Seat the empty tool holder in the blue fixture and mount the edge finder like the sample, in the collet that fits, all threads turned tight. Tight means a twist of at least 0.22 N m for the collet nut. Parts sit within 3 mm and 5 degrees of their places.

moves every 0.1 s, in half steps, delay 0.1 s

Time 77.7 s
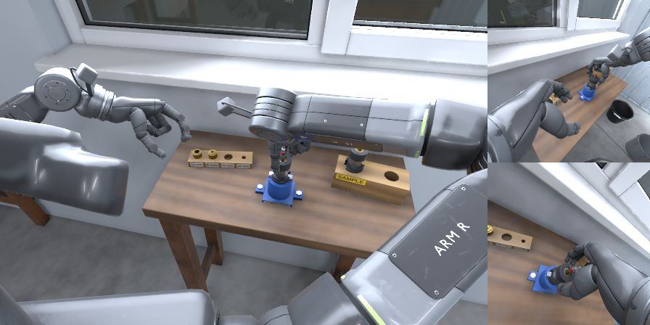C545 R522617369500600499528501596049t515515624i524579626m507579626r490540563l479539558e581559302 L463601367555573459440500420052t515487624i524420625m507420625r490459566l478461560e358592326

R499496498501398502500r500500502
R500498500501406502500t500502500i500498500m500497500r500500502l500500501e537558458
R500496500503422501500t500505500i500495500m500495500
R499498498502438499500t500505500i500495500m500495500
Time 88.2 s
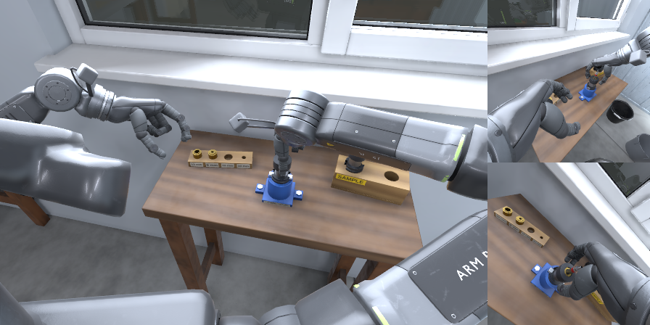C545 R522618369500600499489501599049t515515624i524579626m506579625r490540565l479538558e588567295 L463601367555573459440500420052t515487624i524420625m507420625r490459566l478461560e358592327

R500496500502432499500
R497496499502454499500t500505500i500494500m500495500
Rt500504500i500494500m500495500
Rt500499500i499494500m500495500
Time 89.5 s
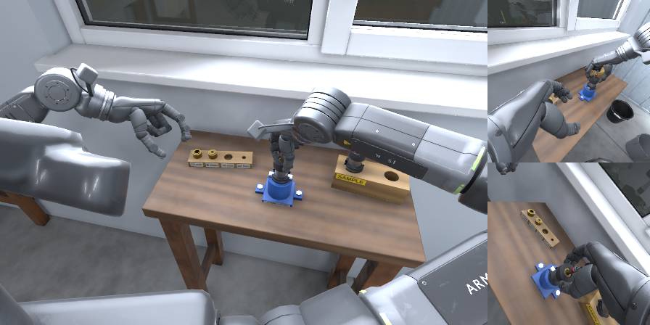C545 R522617370500600500492500600036t515521624i524571626m506572625r490540560l479540555e586566296 L463601367555573459440500420052t515487624i524420625m507420625r490459566l478461560e358592327

R499498498500604500500r500501497l500501498
R499498498500606500500e429434572
R499498496500608500500
R499498496500610500500r499501498l500501498
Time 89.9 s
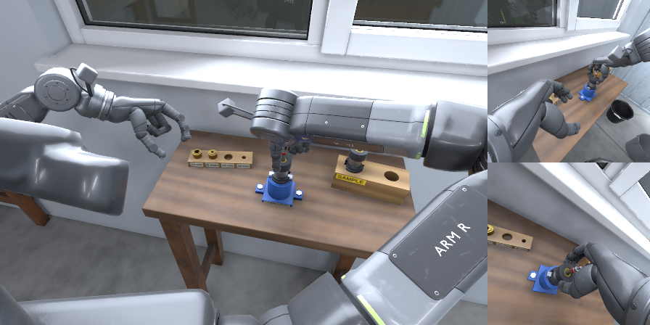C545 R522618370499600500562500579036t516521624i524571626m506572625r490541558l479541553e573553309 L463601367555573459440500420052t515487624i524420625m507420625r490459566l478461560e358592327

R499498496499610498500e415464569
R499498496499608498500
R499498496500606500500t500509499i499494499m500495499r500501499
R499498496500590500500t500504500i500497500m500498500r500501500e450500540
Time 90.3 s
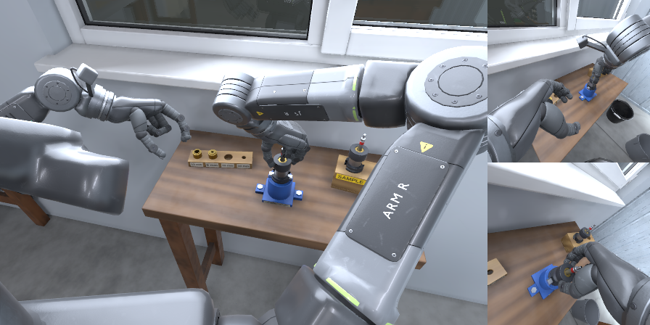C545 R522618370500600500599500513036t516521624i524571626m507572625r490542556l478542551e557547321 L463601367555573459440500420052t515487624i524420625m507420625r490459566l478461560e358592327

R499498496500566500500t500499500i500501500m500501500r500500501
R499498496500522500500
R499498496500476500500t500498500i499502500m500502500
R501496497501436502500t500498500i500502500m500502500e534502476
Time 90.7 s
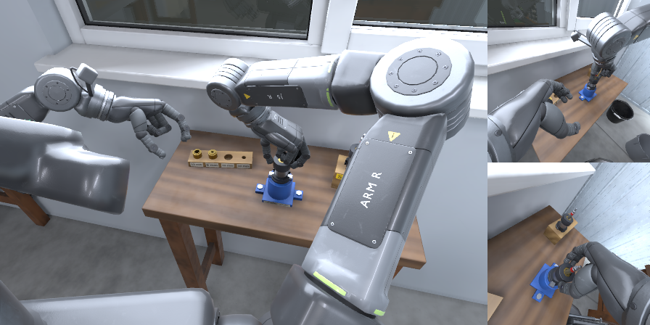C545 R522618370501600500600499493039t516520624i524574626m507574625r490542557l478542551e553547323 L463601367555573459440500420052t515487624i524420625m507420625r490459566l478461560e358592327

R499498498501408502500t500496500i500504500m500505500l500500501
R500498500500394500500i500505500m500504500r500500502l500500503
R499498498500394500500r500498506l500499503e574524445
R499498498500394500500i500501499r500499506l501498505
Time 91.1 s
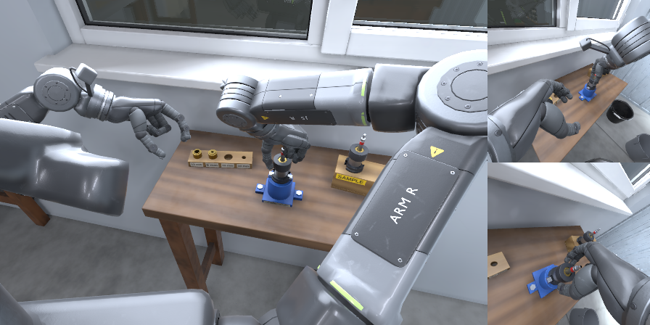C545 R522618370500600499581500559048t516516624i524579626m507578625r490541559l478541553e566549314 L463601366555573459440500420052t515487624i524420625m507420625r490459566l478461560e358592327

R499498498501392502500t499499500l500499503
R499498498500392500500r500501503l500500503e580566431
R499496498500394500500r500500502l500500502
R501498497500396500500r500500502
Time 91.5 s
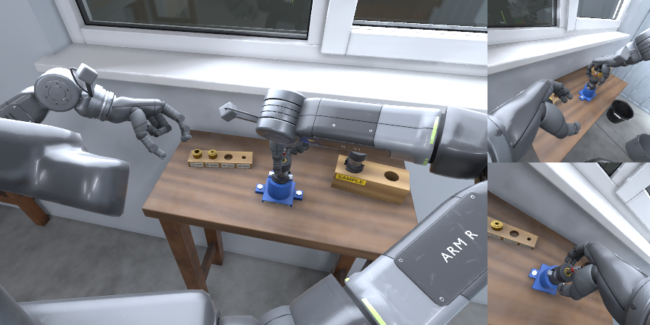C545 R522618369500600499518501598048t515515624i524578625m507578625r490541565l478540558e583561301 L463601367555573459440500420052t515487624i524420625m507420625r490459566l478461560e358592327

R499498498501400502500
R499496498503416501500t500505500i499495500m500495500r500499501l501499502
R500496500503430501500
R499496498501452502500t500505500m500495500
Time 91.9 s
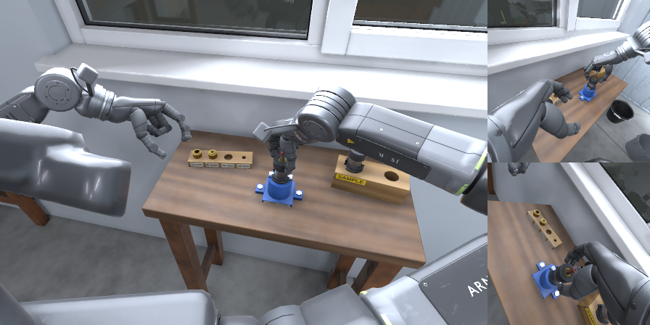C545 R522617370500600500457500590041t515518625i523575625m507575625r490540566l479539560e589570293 L463601367555573459440500420052t515487624i524420625m507420625r490459566l478461560e358592327

R497498499500478500500t500505500i500496500m500495500
Rt500499500i500496500m500495500
Rt500499500m499500500
R499498496500500500500t500504499i500501500m500498499
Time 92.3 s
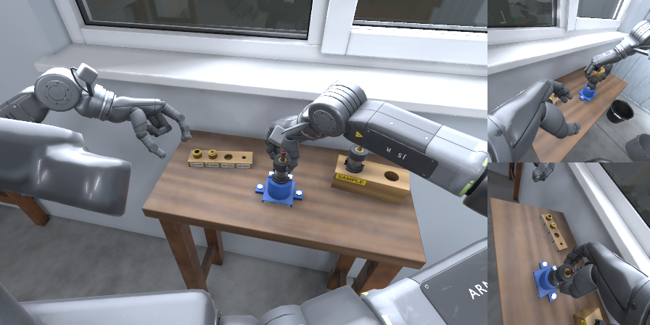C545 R522617370500600500449500586039t515519625i523572625m506573626r490540566l479539560e589571293 L463601367555573459440500420052t515487624i524420625m507420625r490459566l478461560e358592327

Rt501510499i500499500m500497499r500501498l500501498
R499498496500502500500t501512498i500497499m500495498r500500497l501500497
R499498498500520500500i500496499m500494498r500500497l501500497
R499498498500544500500i499495499m500493498r500500497l501500497e494492508
R497498499499568498500r500500497
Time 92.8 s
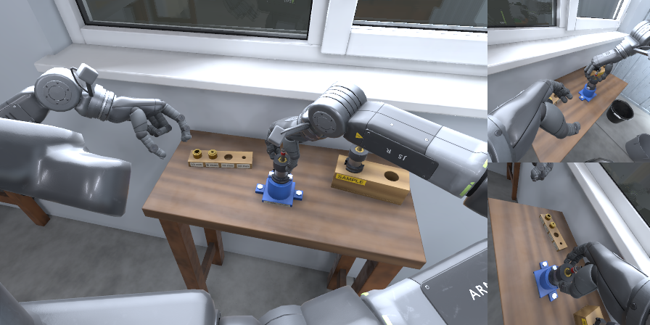C545 R522618370500600500457500590036t515522624i524572625m507573625r490540563l479539557e589570293 L463601367555573459440500420052t515487624i524420625m507420625r490459566l478461560e358592327

R497498499499584498500t501510498r500500497l500500498
R499498498500596500500r500500497l500500498e461446547
R499498496500604500500t501511498i500495499l500500498
R499498498500608500500t500511498m499492498r500501497l500501498
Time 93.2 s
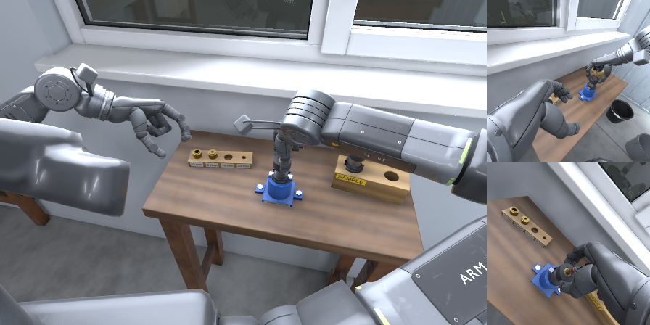C545 R522618370500600500516500599036t515522624i523572625m507573625r490540560l479539554e582560301 L463601367555573459440500420052t515487624i524420625m507420625r490459566l478461560e358592327

R499498498500610500500i499494499l500501498e416438577
R499498498500610500500
R499498496499610498500
R499498496499610498500r500501499l500501499e420476563
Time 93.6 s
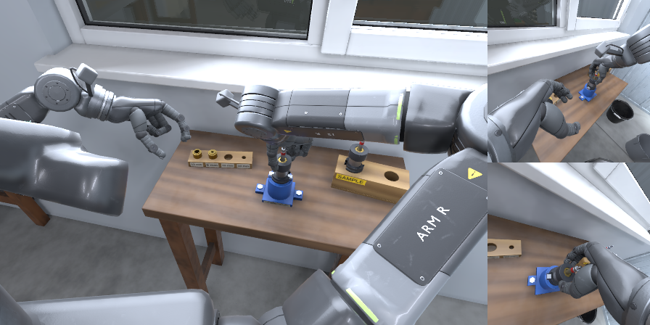C545 R522618370499600500581501559036t515522624i524572625m506572625r490541557l479540552e564548315 L463601367555573459440500420052t515487624i524420625m507420625r490459566l478461560e358592327

R499498496500606500500t501510498i499495499m500494498
R499498496500592500500t500505499i500498499m500497499
R499498496500570500500t500499500i500501500m500501500r500499501l500499501e466506530
R499498496500526500500t500499500
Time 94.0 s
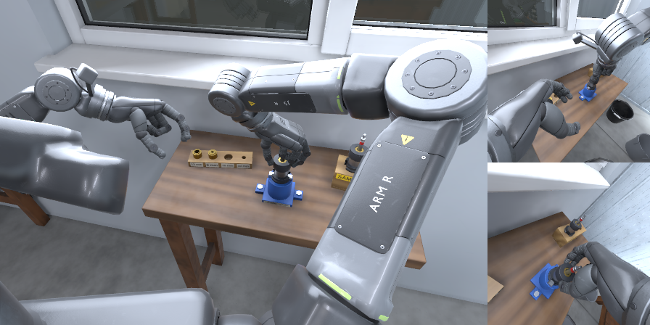C545 R522618370500600500600500493036t515521624i524573625m506572625r490541557l478541551e553547324 L463601367555573459440500420052t515487624i524420625m507420625r490459566l478461560e358592327

R499498498500480500500t500498500i500501500m500502500
R499496498500438500500t500498500i500502500m500502500
R500498500500412500500t500496500i500504500m500504500e549504464
R499498498501396502500t500496500i500504500m500504500r500500502l500500502
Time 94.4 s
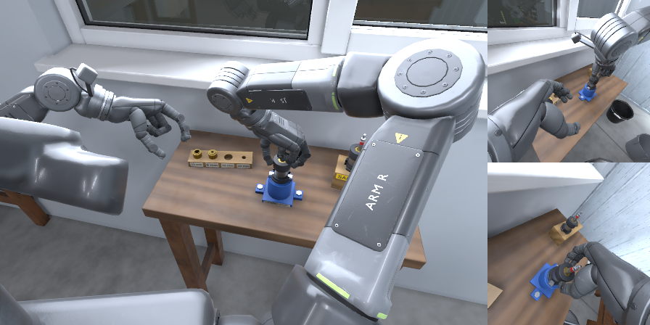C545 R522618370500600499599500514041t515519624i524575625m506575625r490540558l478540552e558548320 L463601367555573459440500420052t515487624i524420625m507420625r490459566l478461560e358592327

R501498497501394502500r500501505l501500503
R501496497502392499500r500500505l501499503e582536437
R499498498502392499500l501498503
R499498498500392500500r499500502l501498503
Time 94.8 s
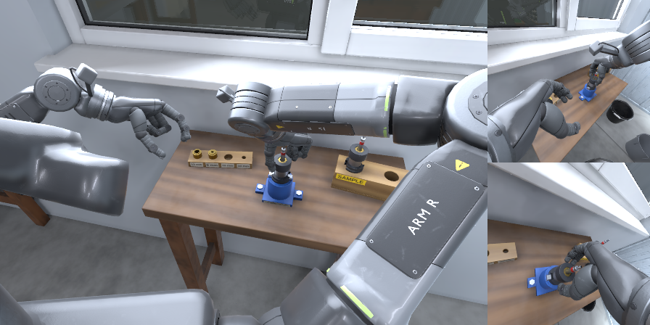C545 R522618370500600500562500578048t515516624i524578625m506578625r491541562l479540555e575554308 L463601366555573459440500420052t515487624i524420625m507420625r490459566l478461560e358592327

R499498498500394500500r500500502l500500502
R499498498501398502500r500500502l500500502e559570438
R499498498501402502500r500500502
R499498498500412500500t500505500i500495500m500495500l500500502
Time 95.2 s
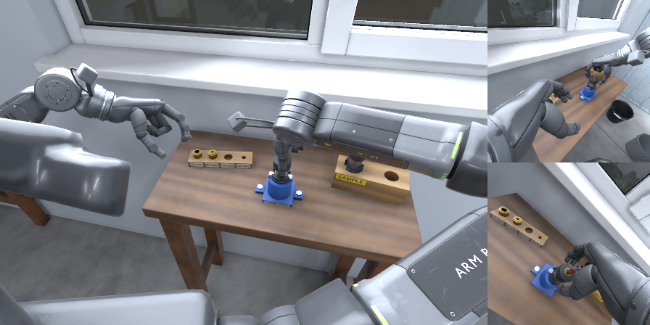C545 R522618369500600499492501600048t515515624i524578625m506578625r490540565l479538558e587567295 L463601367555573459440500420052t515487624i524420625m507420625r490459566l478461560e358592327

R497496499502428499500l500501501
R497496499503450501500t500505500m500495500
R499498498501476502500t500504500i500496500m501495500
R499498498500492500500t500499500i500496500m501495500
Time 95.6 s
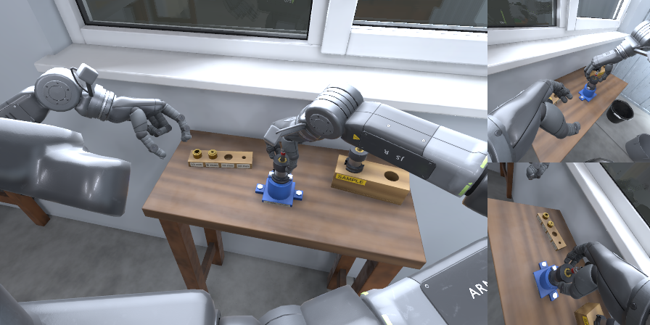C545 R522618370500600500449499586039t515519624i524574625m506573625r490540566l479539559e589571292 L463601367555573459440500420052t515487624i524420625m507420625r490459566l478461560e358592327

Ri500496500m501500500
Rt500503499i499500500m500498499
R499498496500502500500t500509499i499499500m499496499r500500499l500500499
R499498496500518500500t501510499i499498500m499495499r500500497l501500497
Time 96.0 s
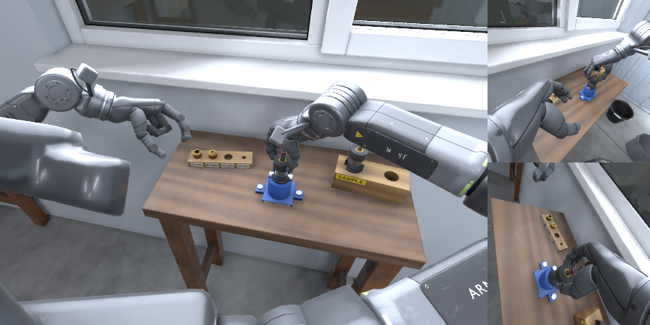C545 R522618370500600500448500586038t515519624i524572625m507572625r490540566l479539559e589571293 L463601367555573459440500420052t515487624i524420625m507420625r490459566l478461560e358592327

R499498498499536498500t501508499i500496499e496494508
R499498498499560498500t501508499i500495499m500494498r500500497l501501497
R499500498500578500500r500500497l501500498
R499498496500590500500i499495499l500500498
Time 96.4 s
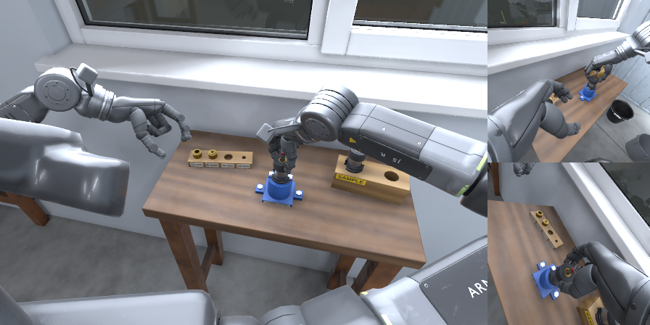C545 R522618370500600500477500597036t515521624i524572625m506572625r490540562l479540556e587567295 L463601367555573459440500420052t515487624i524420625m507420625r490459566l478461560e358592327

R499498496500594500500t500509498r500500497l500500498e454440551
R497498499500594500500t500510498i499494499m500493498l500500498
R497498499500590500500r500501497l500501498e437446563
R499498496500576500500t501507499i499496500m500494499l500501498
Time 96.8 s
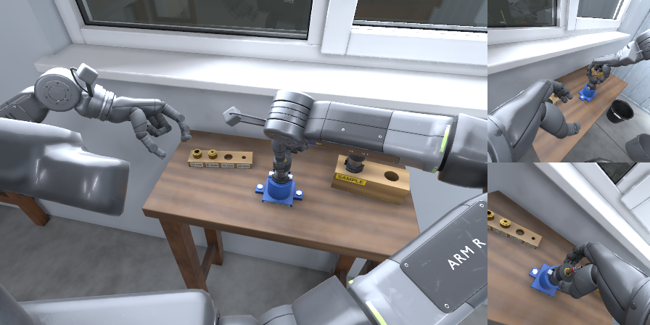C545 R522618370500600500541500591036t514521624i524572625m506572625r490540559l479540553e576555306 L463601367555573459440500420052t515487624i524420625m507420625r490459566l478461560e358592327

R499498496500556500500t503508499i499496499
R499496496500532500500t505509499i499495499m500493498r499501498l500501499
Rt504510499i499494499m500492498l500501499
Rr500501499
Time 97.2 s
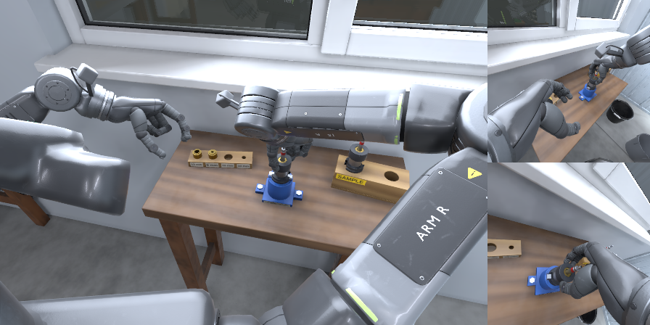C545 R522618370500600500569500572036t513522624i524572625m507572626r490542557l478541552e570551311 L463601367555573459440500420052t515487624i524420625m507420625r490459566l478461560e358592327

Rt504510498i498494499r500502499
hold
R499498498500502500500t505520495i498489497m499488496r500500501l500500501
Rt507534488i497481494m499481492
R499498496500508500500t508543482i497477493m498477490
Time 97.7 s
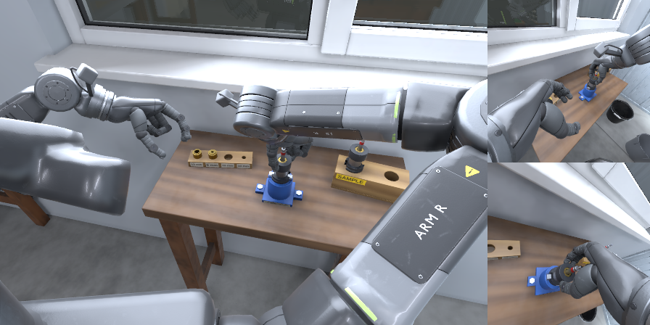C545 R522618370500600500570500572034t513522624i524571625m507571625r490542557l478542552e570551311 L463601367555573459440500420052t515487624i524420625m507420625r490459566l478461560e358592327

R499496496500520500500t508543481l501500500
R499496496500534500500t509543481i497476492m499476490r500501499
R499496498500548500500l500500499e465492533
R499496498500556500500
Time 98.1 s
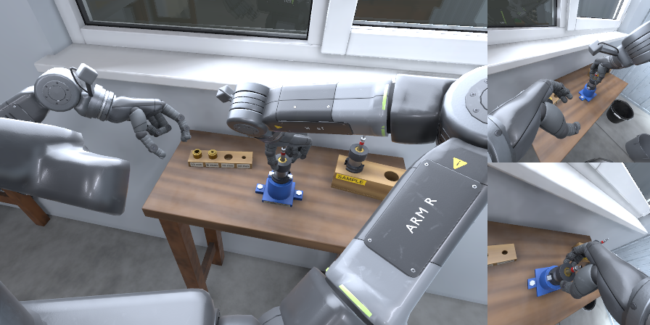C545 R522618370500600500583500555033t514523624i525571625m506571625r490543556l478542551e566549314 L463601367555573459440500420052t515487624i524420625m507420625r490459566l478461560e358592327

R497496499500556500500
R499496496499554498500
R499496496499546498500t514543480
R498496494500534500500
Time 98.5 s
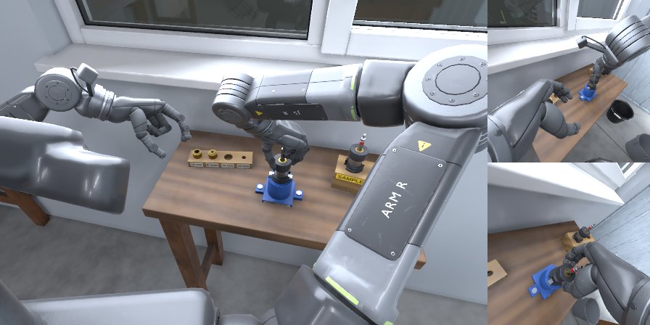C545 R522618370501600500598499522032t508524623i526569625m507572625r490543556l478542551e558547320 L463601367555573459440500420052t515487624i524420625m507420625r490459566l478461560e358592327

R500496494499518503500t517543480m498475489
hold
Rt520543480i494477492
R498496501500502500500i494475491m500478490
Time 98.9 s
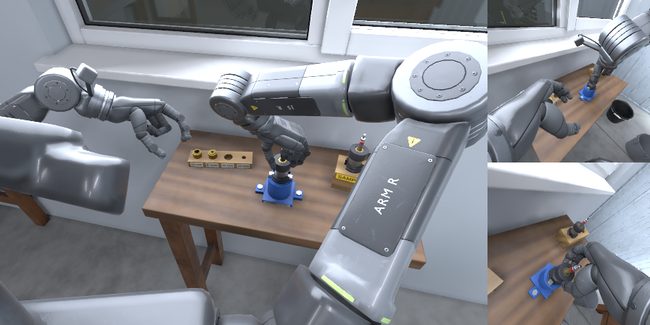C545 R522618369500600500599500515031t510524624i527570625m505569625r490543556l478542551e557547321 L463601366555573459440500420052t515487624i524420625m507420625r490459566l478461560e358592327

hold
R498496501t514536486i495479493m500483493
Rt506515497i498492498m500493498
Rt500499500i501500500m499500500
Rt500499500i501501500m499501500
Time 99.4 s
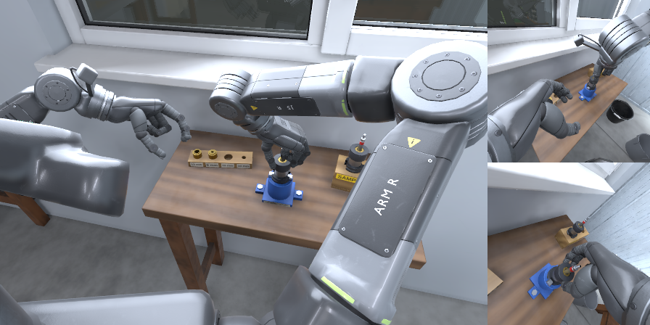C545 R522618369500600500599500515033t509522624i526571625m506570625r490543556l478542551e557547321 L463601367555573459440500420052t515487624i524420625m507420625r490459566l478461560e358592327

Rt501499500i500502500m500501500
Rt501499500i500502500m500502500
Rt502495500i500505500m500504500r500499501l500500501
Rt504493500i499506500m501508500r500498503l501498503
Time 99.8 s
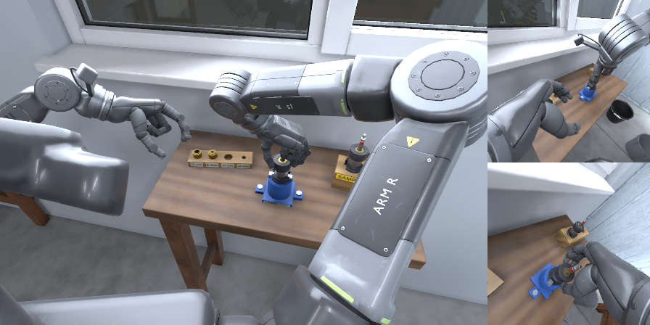C545 R522618370500600500599500514039t510520624i527574625m505573625r490543556l478542551e557547321 L463601367555573459440500420052t515487624i524420625m507420625r490459566l478461560e358592327

Rt504496500i498503500m501506500r500497505l501497504
Rt503499500i498500500m501502500r500499506l500499503
R499496498t502499500i498501500m500501500r500499504l500500502
R499478498t501493500i499507500m500506500r500500504l501500502
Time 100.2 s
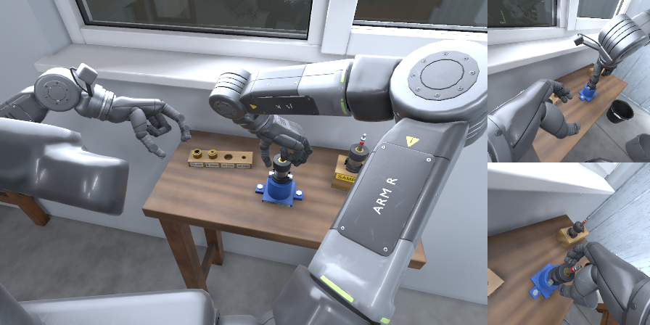C545 R522618370500600500599500514048t514515624i525578625m506579625r490540563l478540555e557547321 L463601367555573459440500420052t515487624i524420625m507420625r490459566l478461560e358592327

R499456498t501488500i499513500m500512500r500500502l501500502e501490491
R499438496r500500502e501484485
R501428496503498501500r500500502l500500502e502480480
R499428484508490504500e518480465
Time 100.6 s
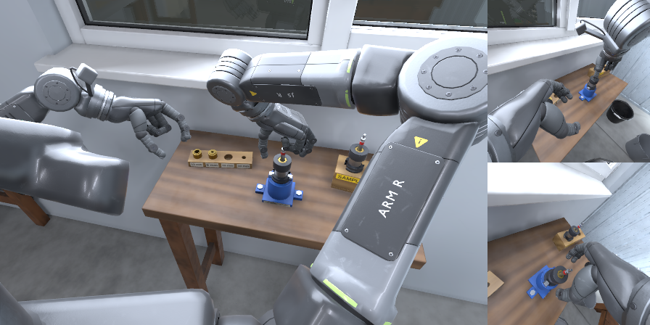C545 R522607370500600500599500515071t515504624i524590625m506590625r490540565l479539557e557544318 L463601367555573459440500420052t515487624i524420625m507420625r490459566l478461560e358592327

R497436465513480508500l500500502
R498452450518472511500
R498464444521470512500
R497476442518472511500
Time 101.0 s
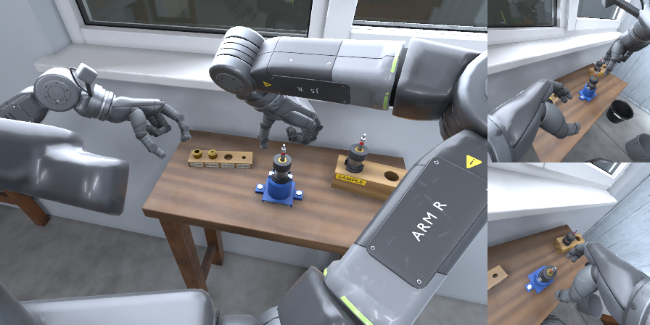C545 R521596361491599512595505532072t515503624i524590625m506590625r490540566l479539559e567542305 L463601366555573459440500420052t515487624i524420625m507420625r490459566l478461560e358592327

R497480442518472511500e553512432
R497484440519470513500e554524429
R496484438519470513500
R495486436518470511500
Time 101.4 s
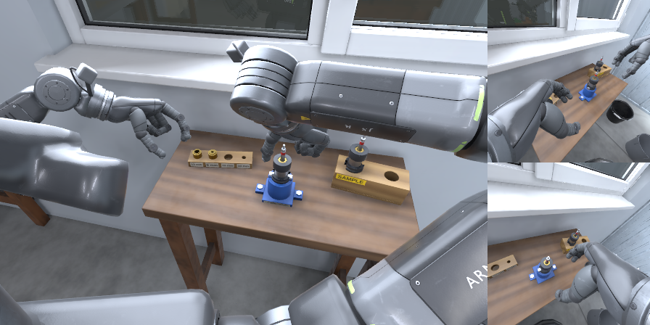C545 R521593349479595522585507552072t515503624i524590625m506590625r490540566l479539559e579548291 L463601366555573459440500420052t515487624i524420625m507420625r490459566l478461560e358592327

R495486436518472511500
R495488442516476509500
R497488454511482507500
R497490473
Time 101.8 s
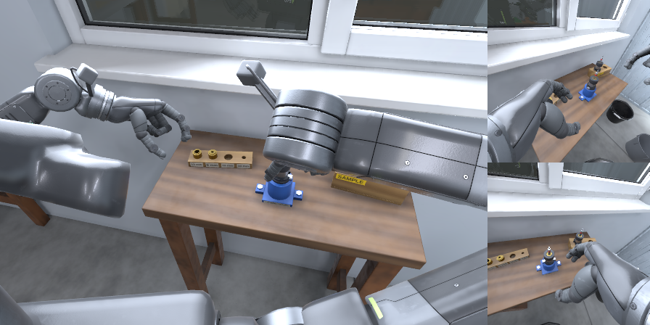C545 R520590338469591528575505567072t515503624i524590625m506590625r490540566l479539559e589560281 L463601366555573459440500420052t515487624i524420625m507420625r490459566l478461560e358592327

R497494491501498502500
hold
R497498499
hold
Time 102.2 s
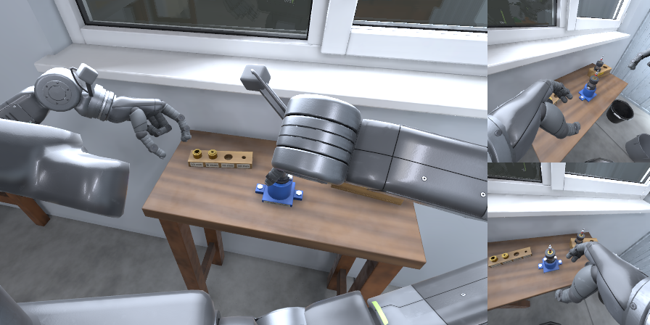C545 R520590337468590528574506567072t515503624i524590625m506590625r490540566l479539559e589561281 L463601367555573459440500420052t515487624i524420625m507420625r490459566l478461560e358592327

hold
hold
hold
hold
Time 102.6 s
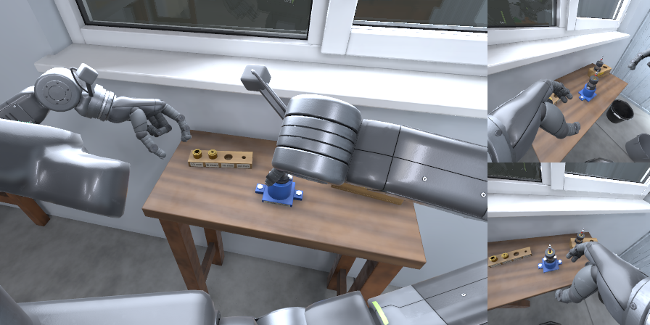C545 R520590337468590528574506567072t515503624i524590625m506590625r490540566l479539559e589561281 L463601367555573459440500420052t515487624i524420625m507420625r490459566l478461560e358592327

hold
hold
hold
hold
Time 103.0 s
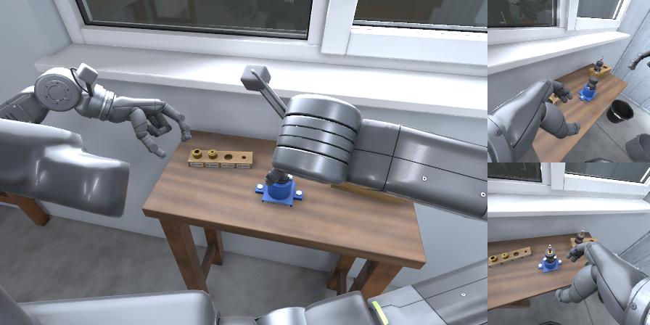C545 R520590337468590528574506567072t515503624i524590625m506590625r490540566l479539559e589561281 L463601367555573459440500420052t515487624i524420625m507420625r490459566l478461560e358592327

done
